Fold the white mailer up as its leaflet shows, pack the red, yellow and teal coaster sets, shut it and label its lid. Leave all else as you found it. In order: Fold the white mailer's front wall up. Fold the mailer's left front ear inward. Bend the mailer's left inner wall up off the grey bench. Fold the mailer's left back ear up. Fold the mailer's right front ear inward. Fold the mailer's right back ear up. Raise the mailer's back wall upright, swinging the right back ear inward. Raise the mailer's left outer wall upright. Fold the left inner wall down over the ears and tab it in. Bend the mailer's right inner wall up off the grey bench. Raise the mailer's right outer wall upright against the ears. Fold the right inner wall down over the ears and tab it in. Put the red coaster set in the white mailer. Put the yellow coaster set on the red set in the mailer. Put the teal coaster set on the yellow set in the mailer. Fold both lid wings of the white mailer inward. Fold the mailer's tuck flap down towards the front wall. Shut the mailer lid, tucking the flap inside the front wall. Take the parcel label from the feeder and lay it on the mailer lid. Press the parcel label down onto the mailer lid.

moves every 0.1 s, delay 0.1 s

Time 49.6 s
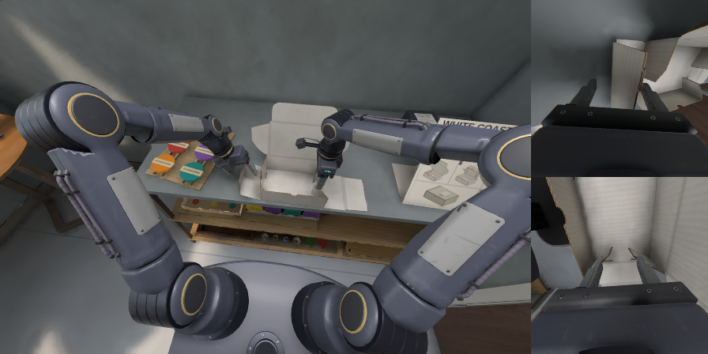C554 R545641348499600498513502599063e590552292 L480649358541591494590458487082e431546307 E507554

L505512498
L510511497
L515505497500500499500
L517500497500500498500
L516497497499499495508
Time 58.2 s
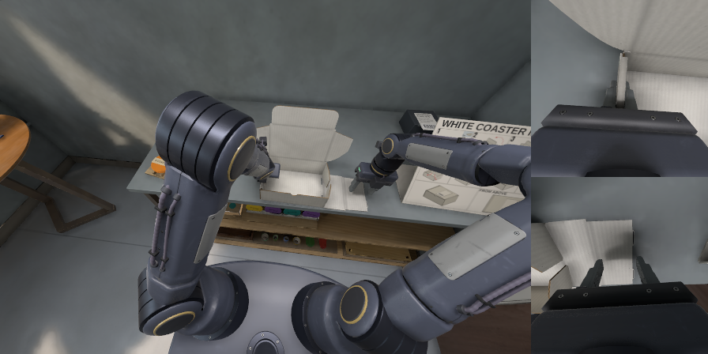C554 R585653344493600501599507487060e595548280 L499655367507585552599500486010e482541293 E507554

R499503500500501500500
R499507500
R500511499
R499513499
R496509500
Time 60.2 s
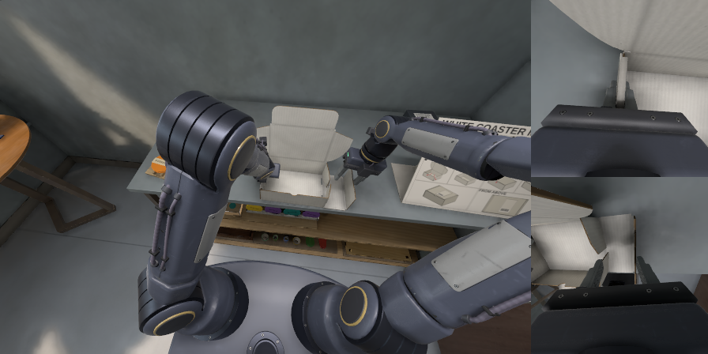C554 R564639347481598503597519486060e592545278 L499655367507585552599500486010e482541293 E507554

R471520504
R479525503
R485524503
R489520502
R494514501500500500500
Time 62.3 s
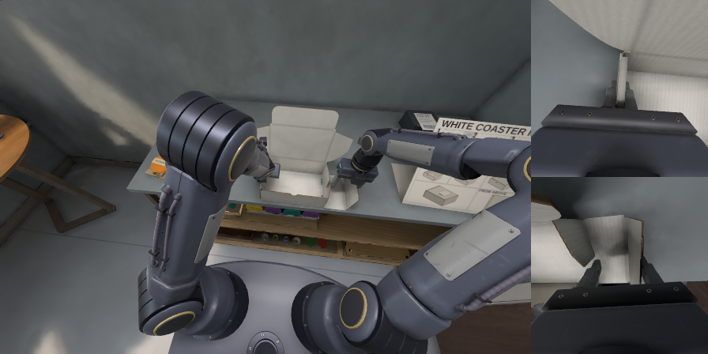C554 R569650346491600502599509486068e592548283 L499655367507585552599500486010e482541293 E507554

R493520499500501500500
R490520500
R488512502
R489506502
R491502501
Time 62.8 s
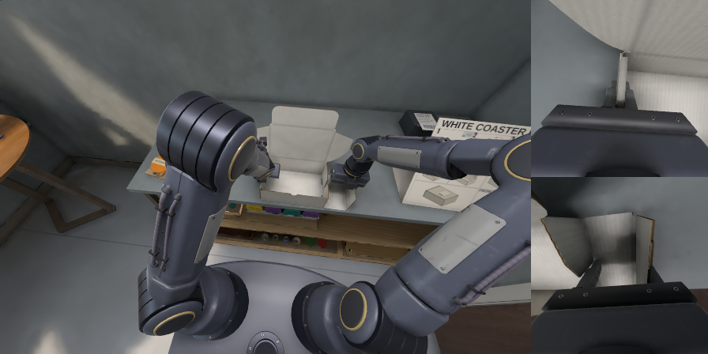C554 R565658346492600501598508485070e591550288 L499655367507585552599500486010e482541293 E507554

R491500501
R490498501500500502500
R491494501501500508500
R491488501502500515497
R491483502503500520500
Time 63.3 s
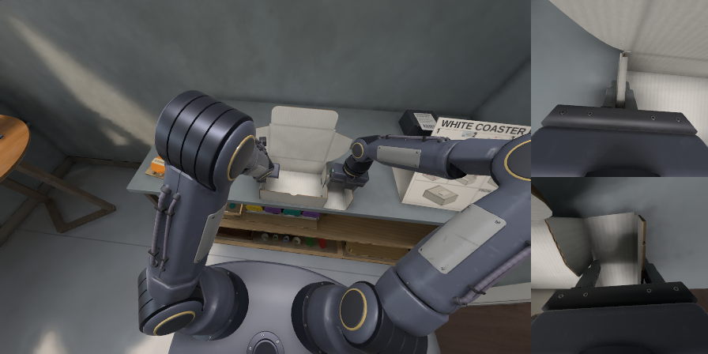C554 R564656346485599502598515484072e593550286 L498655367507585552599500486010e481541293 E507554

R489479502504500521534
R481474503504500521500
R472469505504499522500
R471471505504499523500
R479474504504500523500
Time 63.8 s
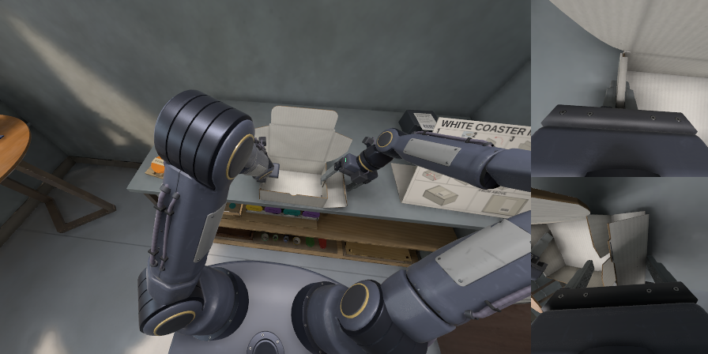C554 R559643347454588507587547486108e601551277 L498655367507585552599500486010e481541294 E507554

R482479503504500522500
R483485503503499518493
R491498501501499505500
R502509500499499493479
R515522498498500486500
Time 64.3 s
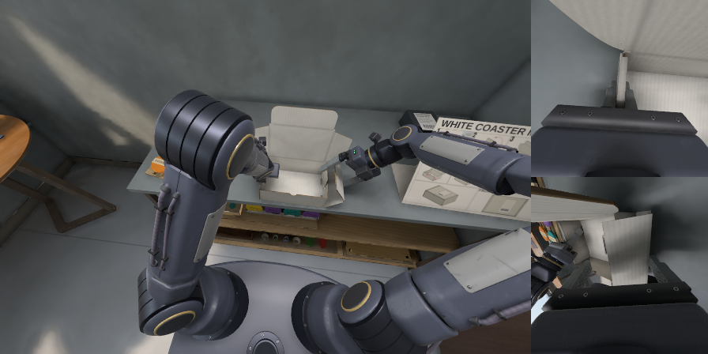C554 R557637347445583508582556487099e603551275 L499655367507585551599500486010e481541293 E507554

R525530497498500486481
R527533496499500490500
R523530496500500495500
R508522498500500498500
R493515500
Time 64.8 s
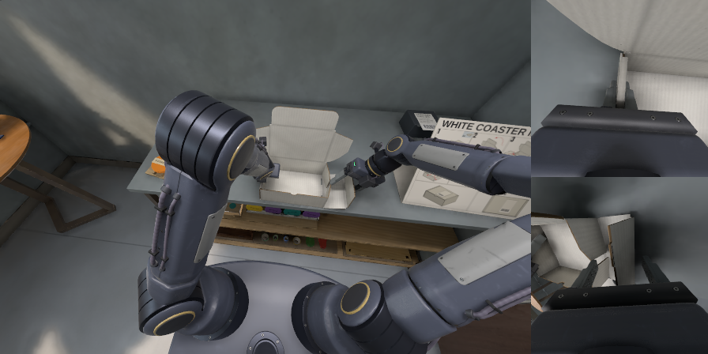C554 R568650346457590508589544487081e604553278 L499655367507585552599500486010e482541294 E507554

R485512502499500500500
R483508501499500502509e502507507
R483497499500499506500e506506499
R484484500502499511525
R485472501503499516500
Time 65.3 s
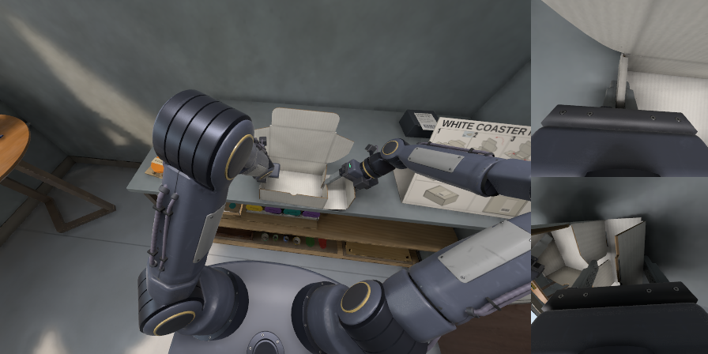C554 R562650347450586508585551486081e605556279 L499655367508585552599500485010e481541293 E507554

R485466502503499518500
R486468502503499517500
R486474502502500515500
R484481503501500511500
R483486503501500507500
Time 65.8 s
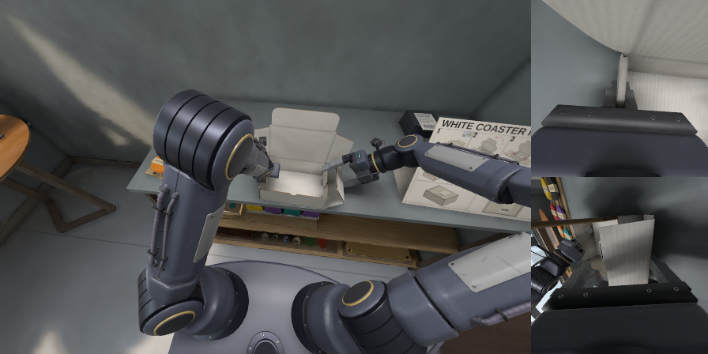C554 R554635348427567512566574490106e611558274 L499655367508585552599500485010e481541293 E507554

R482489502501500505500
R485493502501500503500
R487495502
R490497501
R493499501
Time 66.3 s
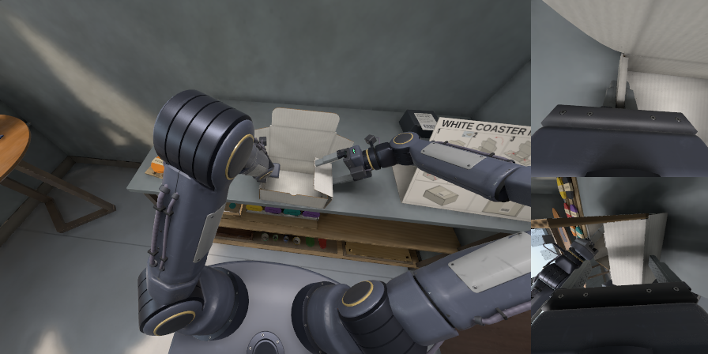C554 R547632349423563512563577491106e610558275 L499655367508585552599500485010e481541293 E507554

R497500500
hold
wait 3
R499500501
R499501501
hold
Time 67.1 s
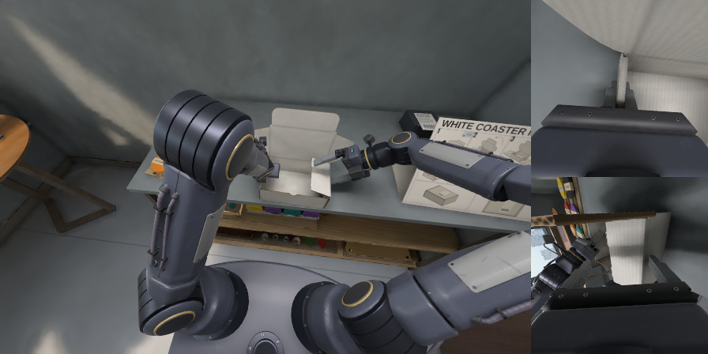C554 R547632349424563512563577491106e610558275 L499655367508585552599500485010e481541293 E507554

hold
hold
R501503498500501501480
R503507496500502500461
R505510496499501497500
R504510498499500494460
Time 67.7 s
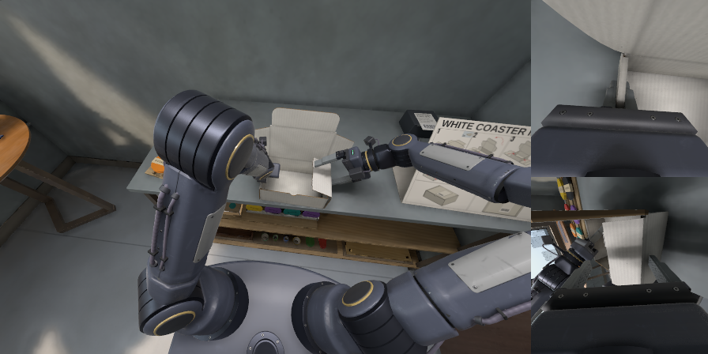C554 R547633348423563513562578490106e610559274 L499655367508585552599500485010e481541293 E507554

R502510500499501490500
R500509501499502485461
R499508503500503482500
R500507504501503481485
R500507504502504480500
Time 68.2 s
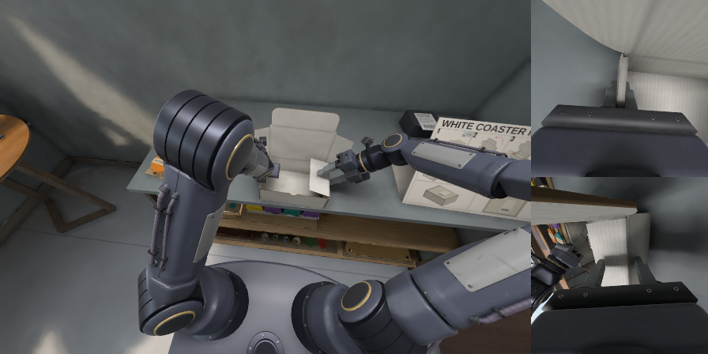C554 R549639348441580515579560487048e602551276 L499655367508585552599500485010e481541293 E507554

R500508505503504479494
R501510506505504479500
R501511507506504480494
R502513507507504480500
R502515509508503480500
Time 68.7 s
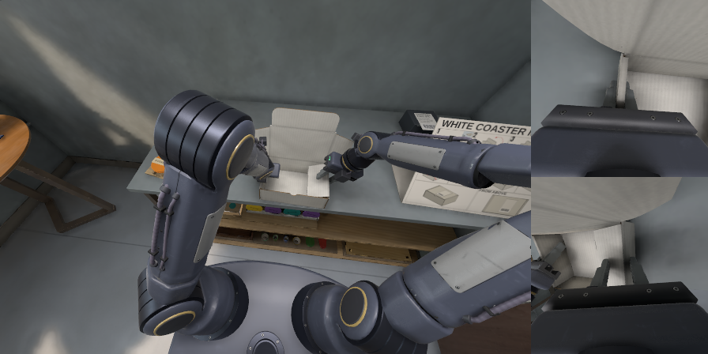C554 R550643351475594524594529484036e588543278 L499655367508585552599500485010e481541293 E507554

R502516511510502481500
R502516512511502483500
R502515513513502485500e464495516
R502513513515501488496e457494514
R503509510514501493500
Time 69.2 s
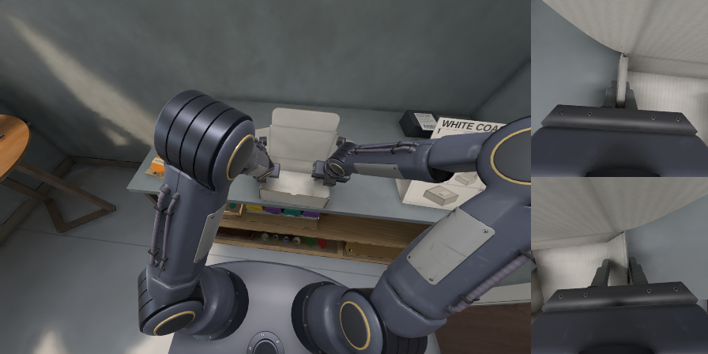C554 R551651356505590543598503483036e570539286 L499655367508585552599500485010e482541293 E507554

R503506506510500497486
R505504503506500499500e484499503
R505503502502500499490e493500502
R505502501500501499490e499501501 L500512501503499500500
R506502501500501500490e503501501
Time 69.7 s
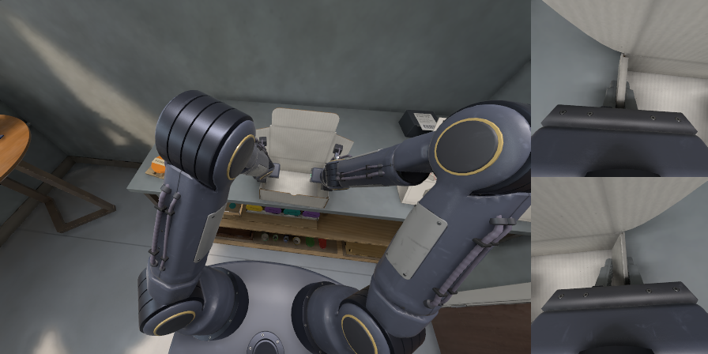C554 R553653358509584554599500483023e562538287 L499655367508585552599500485010e482541293 E507554

R505502501501500500490
R504502502501500500490
hold
hold
R501505502
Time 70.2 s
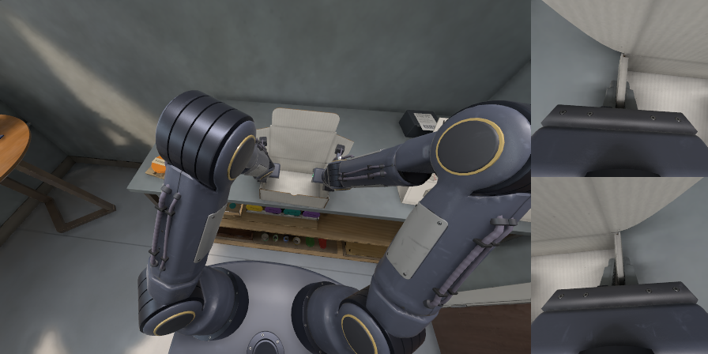C554 R554653358509584554599500483014e562538287 L499655367508585552599500485010e482541293 E507554

R501508502500500500494
R501513502
R500516502500500500503
R499517502
R499517503
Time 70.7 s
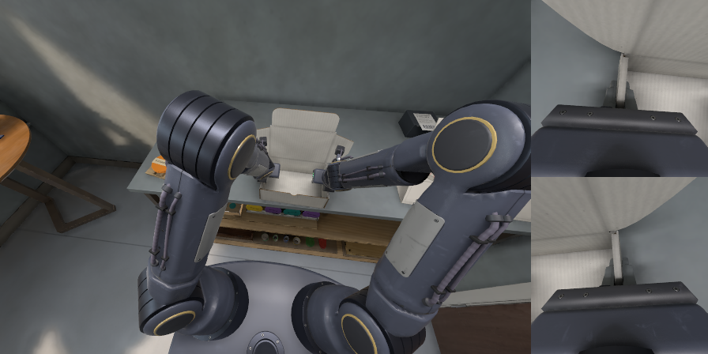C554 R555655358509584553599500483010e561539289 L499655367508585552599500485010e482542294 E507554

R499517503
R500501502500500500503e500500500 L500501502500500500500
R501501502500500499497
hold
hold
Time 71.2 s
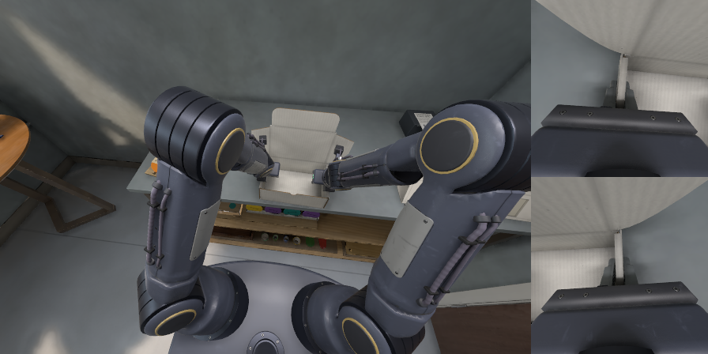C554 R555655358508585552599498487013e558538287 L499655367508586550599499485010e479541294 E507554

hold
R500500500500500500500 L500500500500500500500
hold
hold
hold
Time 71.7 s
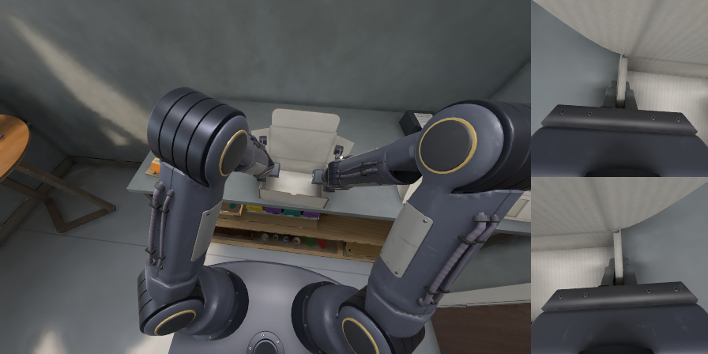C554 R554655357509586551599498486012e558538287 L499655367508586550599500484010e480541294 E507554

hold
R500499501502499499511 L500500500500499500512
hold
hold
hold
hold
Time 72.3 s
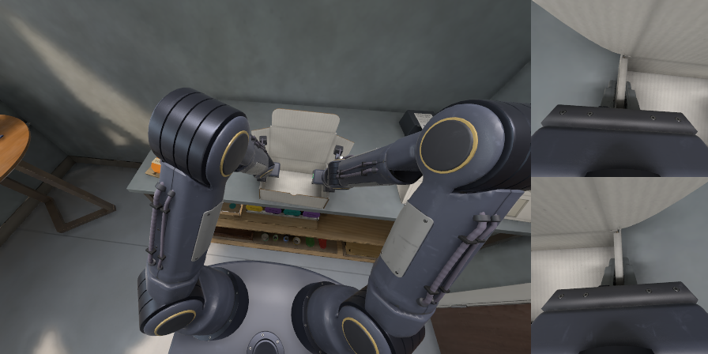C554 R554655357509586550599498486018e558538287 L499655367508586550599500485021e480541294 E507554

hold
R501498502503500500500 L500501499501500500500
R501498503504501500500e503502501
R502496503504502500500 L500499499
R501492502 L499495499
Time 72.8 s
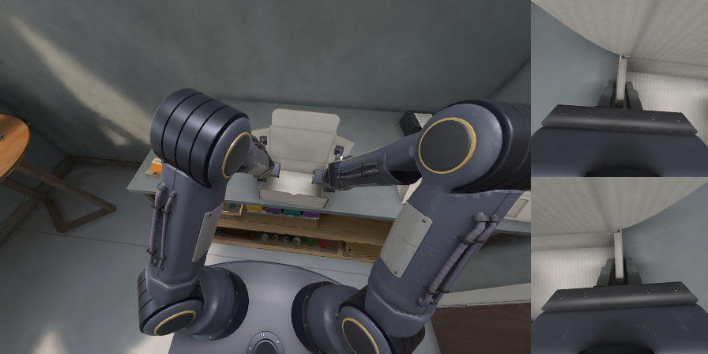C554 R554655357508585551599499486023e557538287 L499655367508586551599500485022e481541293 E507554

R501484499502502500528 L499487495501500500528
R500475494501503501500 L498479490500501500500
R499469489499504502538 L497474486499502500540
R499466485495503502500 L493470484495501501540
R500463481490501502500 L488466482492500502540
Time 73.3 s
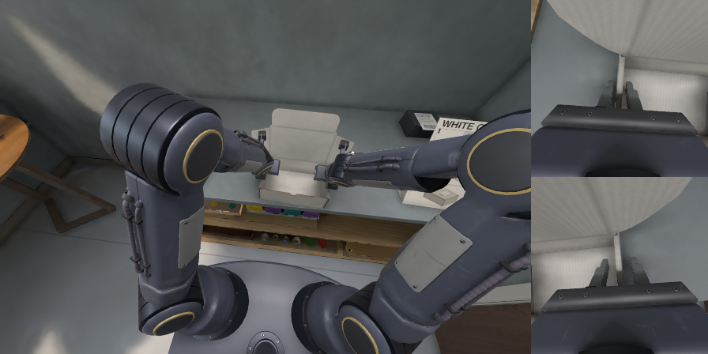C554 R554645354509586550598501482047e563535278 L498645363509586550599500483027e473536288 E507554

R500462480488498502500 L483465483490500502540
R502466484490489500500 L465474491488500502540
R505471490493479498500 L444485502486500502540
R508475495495473497500 L432495509486500502529
R509473497496471497500 L430498513486500502500
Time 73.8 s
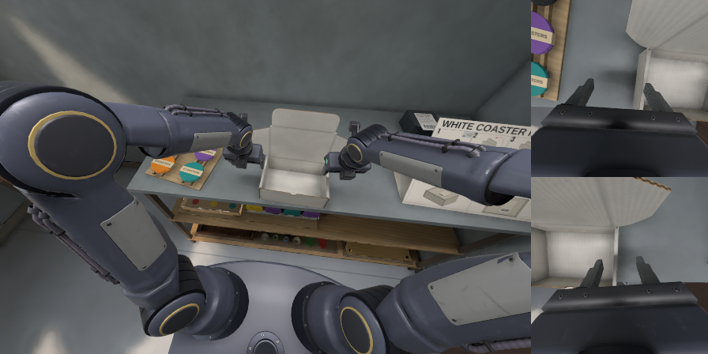C554 R556628346501593536600498500061e577533262 L480633359505595531599500483099e448532284 E507554

R511471497496470497500 L430500519489500502500
R512471498496470496500 L433501525494500501500
R511473501496471496500 L436502531498500501500
R510475503496471497500 L438503536
R510477507496471497500 L439503539
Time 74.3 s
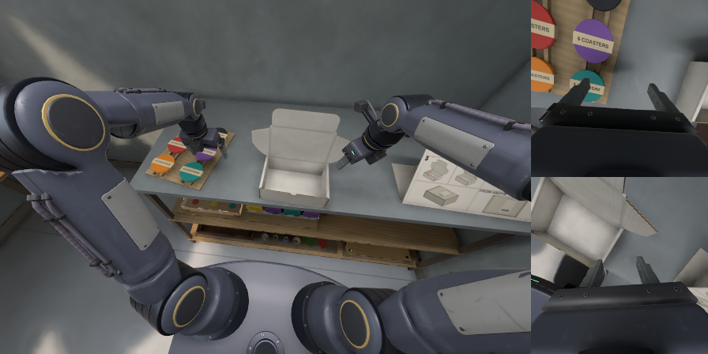C554 R562613346490596527586495551061e580534256 L445633372504598518599499484106e437536292 E507554

R510479510497471496500 L439503539
R508481516497471496500 L438503539
R506483520496471497500 L439503538
R505486524496471497500 L441506537
R505487526496472496500 L443511536
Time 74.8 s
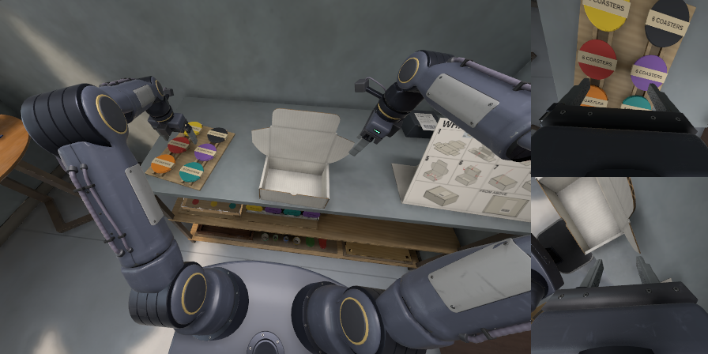C554 R566602355484598512544496590061e581537270 L410635394503598517599500483106e428551312 E507554

R503490523497476497500 L461520525
R502493516498483498500 L483526511
R503496508499491499500 L497518502
R501498502 L500507500
hold
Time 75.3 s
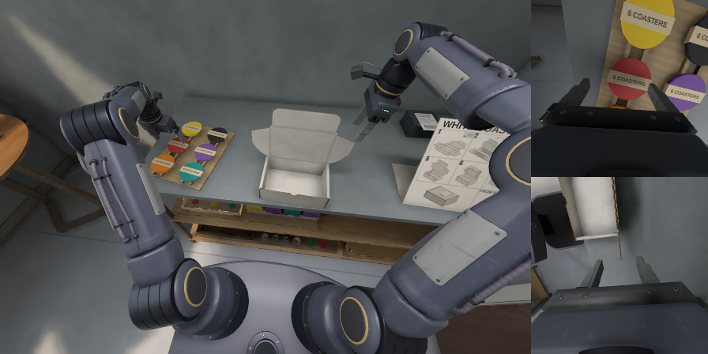C555 R567599363486599504519499598061e581541282 L400645400503598518599500483106e423561320 E507554

R500499499501500500500 L501499499
R501500499
hold
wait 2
R501499498
hold
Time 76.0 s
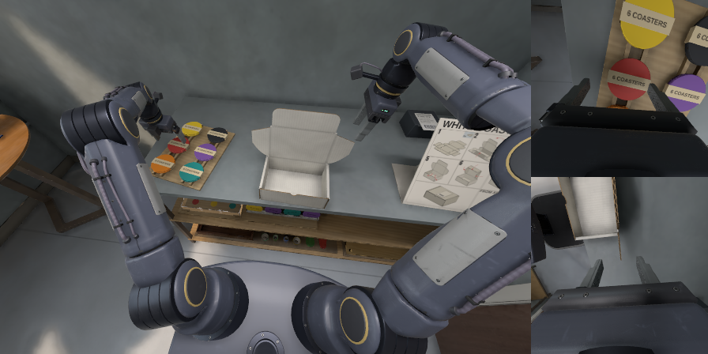C554 R567599363486599504518499598061e580541282 L400645401503598518599500484106e424561320 E507554

R501499498
R501499499
hold
hold
L505499499
L509498500
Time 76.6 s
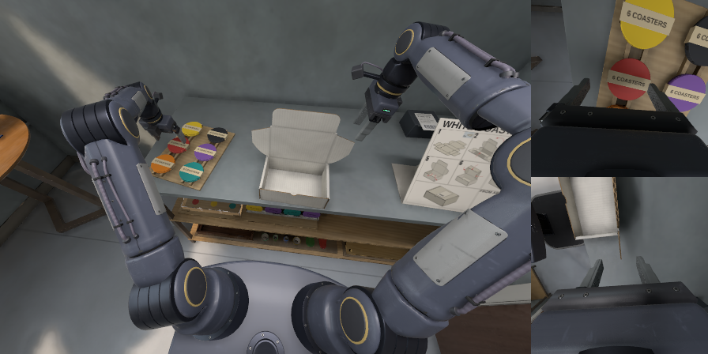C554 R567599363486599504519498598061e581541282 L400645401503598518599500484106e424561320 E507554

L511497500
L510497500
L507498499
L503499499
hold
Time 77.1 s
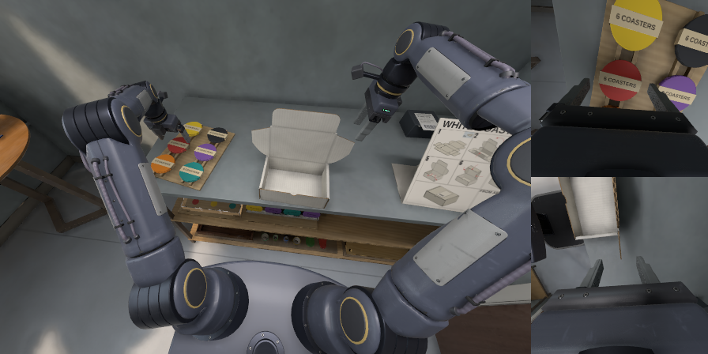C554 R567599363486599504519498598061e581541282 L404644401503598518599500484106e426560320 E507554

hold
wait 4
L500505499
L500513499
L500518499
L501519499500500500477
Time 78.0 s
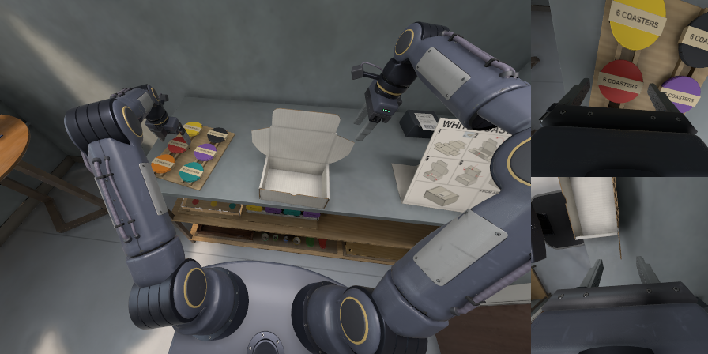C554 R567599363486599504519498598061e581541282 L404649401503598518599500483106e425561321 E507554

L501514499
L500508499
L500503499
hold
hold
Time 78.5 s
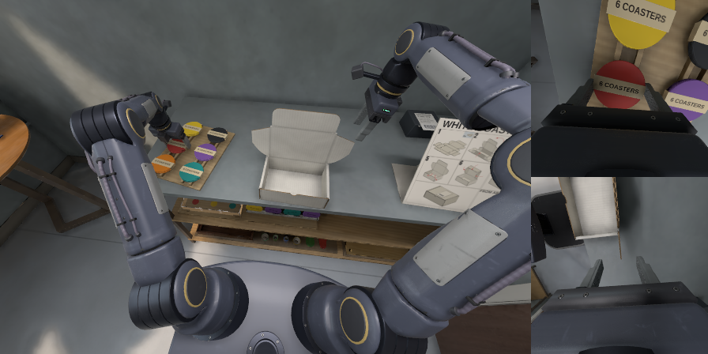C554 R567599363486599504519498598061e581541282 L404653401503598518599500483089e425563322 E507554

hold
L500500499500500500492
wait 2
L500485499
L502469497
L513454491
L528451483e517468477
L545465473
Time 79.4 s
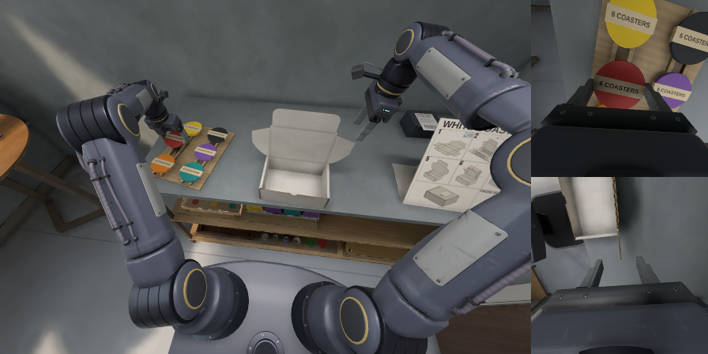C555 R567599363486599504519499598061e581541281 L408640399503598518599500484089e426558318 E507554

L557483466
L562494462
L562495462
L564495462
L563495462
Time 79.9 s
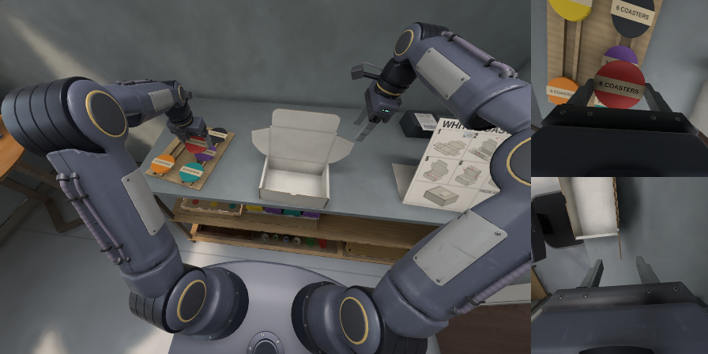C554 R567599363486599504519499598061e580541282 L441632379503598518599500484089e438539299 E507554

L564495462
L562495463
L563496466
L567496469
L570497476
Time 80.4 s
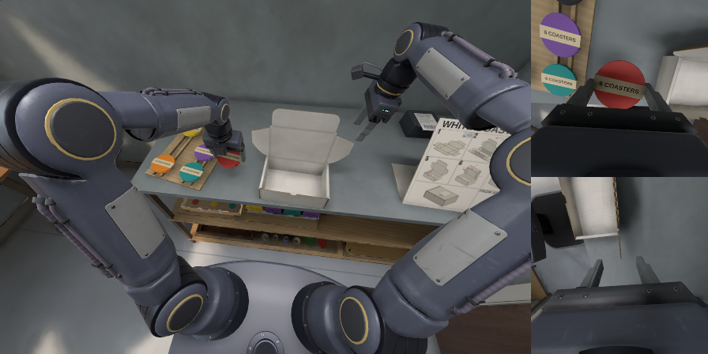C554 R567599363486599504519499598061e580541282 L475631361503598518599500484089e446533288 E507554

L570498484
L573499487e542504506
L572500489
L572504489
L566512490
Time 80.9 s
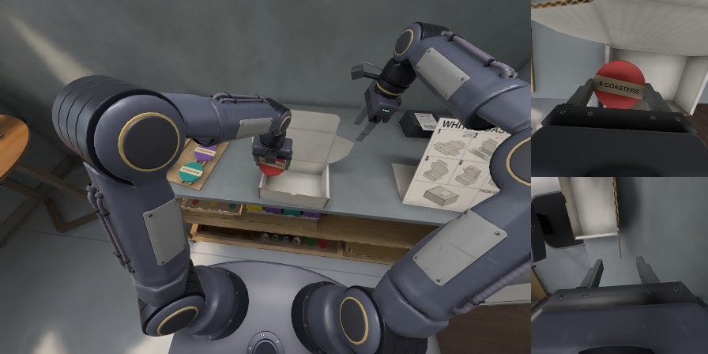C554 R567599363485599504519498598061e580541282 L508630355503598518599500484089e462535290 E507554

L548534495
L526554500
L508555503
L500541502
L498526500
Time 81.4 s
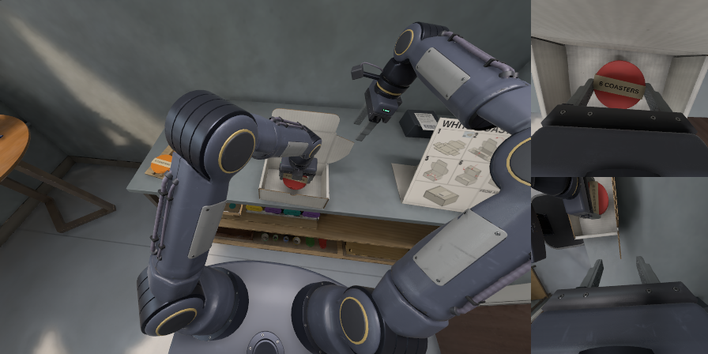C554 R567599363485599504519498598061e580541282 L526651354503598518599500483089e482544297 E507554

L498516500500500500513
L499508500
hold
hold
hold
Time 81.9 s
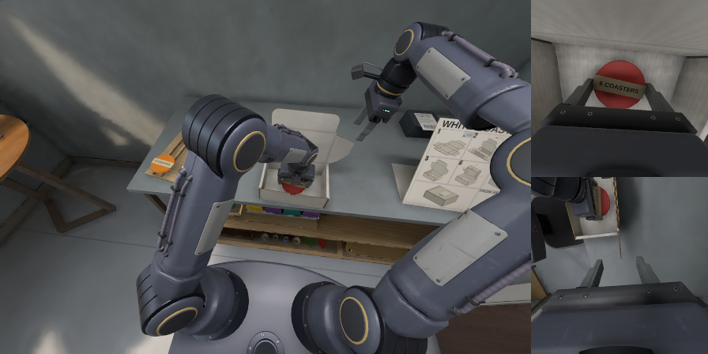C554 R567599363485599504519498598061e580541282 L526657354503598518599500483102e485547301 E507554

hold
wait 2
L498485497501500500500
L497468496503500499504
L493449494505500499500
L483440494507500499500
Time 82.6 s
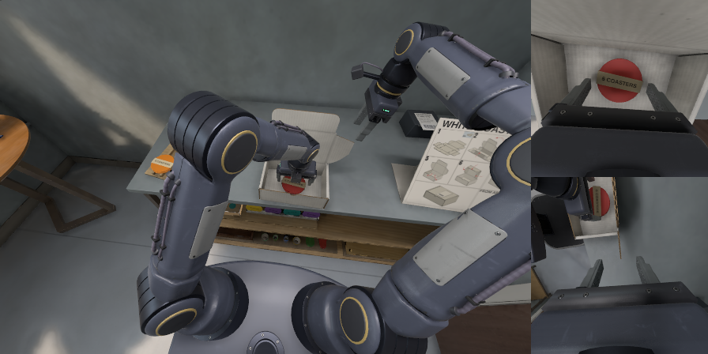C554 R567599363485599504519499598061e580541282 L524646353504598521599500484102e479541294 E507554

L462452500508501499500
L440474507507500499500
L428490511506500499500
L426497512506500499500
L425499512507500499500
